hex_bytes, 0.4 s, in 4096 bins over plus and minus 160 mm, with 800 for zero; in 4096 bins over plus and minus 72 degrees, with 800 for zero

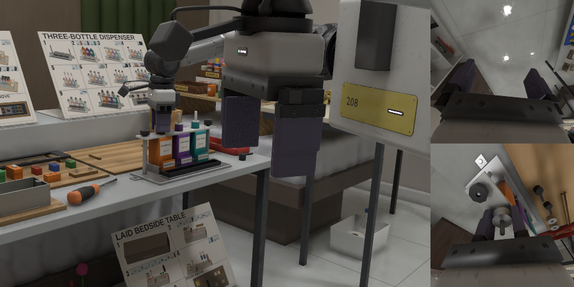R -137 266 1317, 0 100 0, -36 0 93, 33. L 50 106 444, 0 100 0, -38 0 93, 94. Base. Camera 400, 1 23 97, 100 -4 0

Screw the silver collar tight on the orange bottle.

7FD8008077F3802D8EFFE800800800800800800000800800800
